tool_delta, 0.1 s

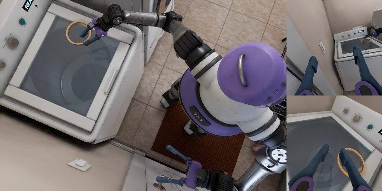R -291 986 437, -80 51 -33, -37 2 93, 31. L 78 771 -129, -94 11 33, 33 -1 94, 100. Camera 2039, 0 99 15, 100 0 0

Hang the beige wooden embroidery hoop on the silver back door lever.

R476534525485492507500 L500500500
